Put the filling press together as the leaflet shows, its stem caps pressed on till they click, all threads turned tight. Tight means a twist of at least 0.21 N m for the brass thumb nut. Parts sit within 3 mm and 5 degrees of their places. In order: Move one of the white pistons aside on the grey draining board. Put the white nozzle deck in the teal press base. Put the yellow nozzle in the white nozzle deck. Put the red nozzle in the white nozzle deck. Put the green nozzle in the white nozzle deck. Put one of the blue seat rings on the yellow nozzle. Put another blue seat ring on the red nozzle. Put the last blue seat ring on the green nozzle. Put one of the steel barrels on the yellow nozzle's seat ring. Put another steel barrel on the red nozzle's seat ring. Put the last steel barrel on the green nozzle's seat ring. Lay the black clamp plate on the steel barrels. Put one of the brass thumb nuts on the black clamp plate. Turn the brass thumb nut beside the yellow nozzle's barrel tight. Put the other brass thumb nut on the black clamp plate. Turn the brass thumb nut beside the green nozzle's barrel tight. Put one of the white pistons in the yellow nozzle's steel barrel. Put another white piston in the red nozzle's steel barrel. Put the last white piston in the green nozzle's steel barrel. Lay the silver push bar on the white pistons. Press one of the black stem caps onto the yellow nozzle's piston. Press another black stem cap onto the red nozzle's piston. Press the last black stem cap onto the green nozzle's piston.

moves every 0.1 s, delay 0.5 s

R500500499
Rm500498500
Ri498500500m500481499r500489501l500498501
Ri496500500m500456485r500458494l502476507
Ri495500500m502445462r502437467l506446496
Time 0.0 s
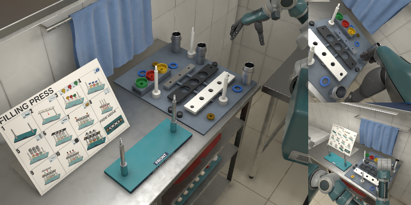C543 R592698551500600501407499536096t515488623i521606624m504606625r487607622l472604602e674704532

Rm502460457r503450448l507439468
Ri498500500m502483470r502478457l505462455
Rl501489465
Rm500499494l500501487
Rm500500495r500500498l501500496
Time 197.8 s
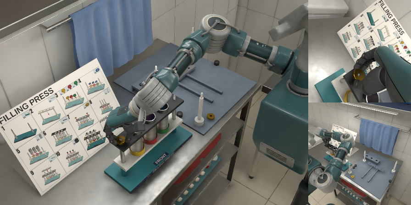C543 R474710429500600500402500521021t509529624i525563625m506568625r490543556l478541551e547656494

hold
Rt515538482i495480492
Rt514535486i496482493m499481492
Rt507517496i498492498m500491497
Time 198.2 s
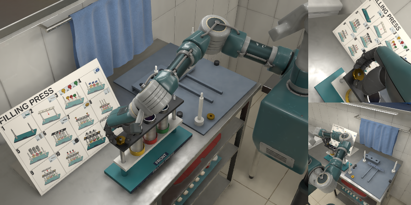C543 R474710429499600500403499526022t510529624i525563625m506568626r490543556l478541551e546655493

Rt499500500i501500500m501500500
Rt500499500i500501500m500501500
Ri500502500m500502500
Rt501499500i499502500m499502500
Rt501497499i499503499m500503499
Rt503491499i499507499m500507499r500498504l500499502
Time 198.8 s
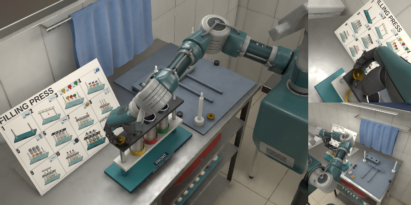C543 R474710430499600500403500524024t510528624i526564626m507569626r490543556l478541551e546656494

Rt503493500i499508500m500504500l501498505
Rt503497500i498505500m500501500r500498507l500499504
Ri499501500m500498500r500500504
R501493500t501501500i499499500m500498500r500500502l500500502
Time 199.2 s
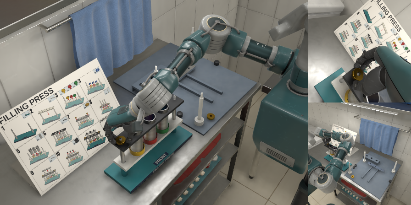C543 R474710430500600500403500525029t511526624i526568626m506571626r490543556l478541551e546656493

R502483501t501498500i500501500m500501500r500500502
R505477511500501500500i500502500m500502500
R508477523500502500500r500500502l500500502
R513481537500506500500m500501500r500500502
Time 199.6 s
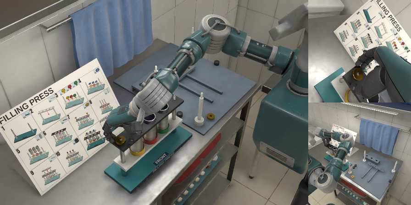C543 R475710430500600500403500525040t514520624i524575625m506575625r490541562l478540556e546656493

R519484545500510500500e521488533
R525488548500513500500r500499501l501500501e524488534
R530492546500515500500e525491533
R534497543500517500500e525494531
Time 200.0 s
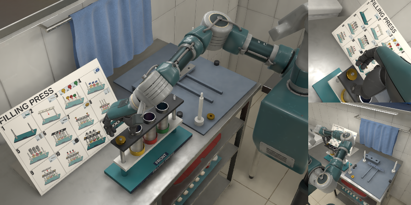C543 R476703433500600500403500525042t515518624i524576625m506576625r490541564l478540557e548653495

R537500540500518499500e526493528
R538503538500518499500
R537505536501519499500
R535505537501519499500
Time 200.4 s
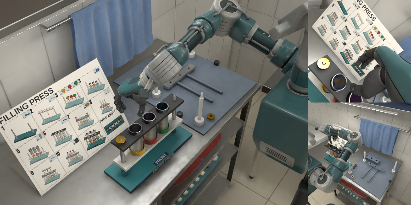C543 R485697454499600499409499542043t515518624i524576625m506576625r490540566l479540559e558648511

R532505537500519499500
R530505538500519499500e525501520
R528506540500519499500e526500518
R527505541501519499500
